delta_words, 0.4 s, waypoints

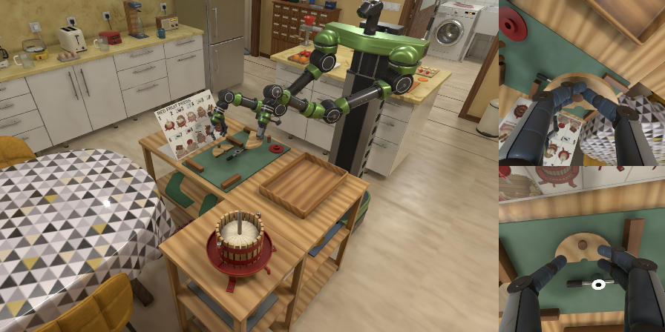R -157 974 1579, 0 100 0, 66 0 75, 45, tips 0 -31 145, 12 31 146, -12 30 147. L 70 847 1372, -18 98 11, -26 6 -96, 2, tips 0 9 144, 12 -2 144, -12 -18 146. Base. Camera 1844, 1 60 80, 100 -2 0

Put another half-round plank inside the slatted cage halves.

R left 1 down 38 near 3 close 13t500507500i500492500m500492500 L right 0 close 2t500482491i500497502m500531483 B500500500
